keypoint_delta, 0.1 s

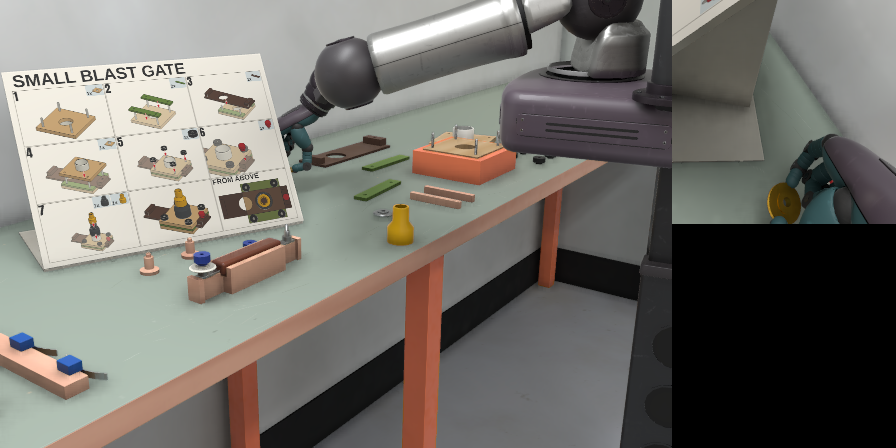R -100 412 1505, 0 100 0, -99 0 11, 17, tips 17 24 107, 17 68 107, 6 45 63, -10 42 56, -22 42 51. Base. Camera 448, 0 32 95, 100 0 0

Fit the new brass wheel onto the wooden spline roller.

R505483497482500502512499499t500507497i501491497m500500500r499500501l500500500 B500500500
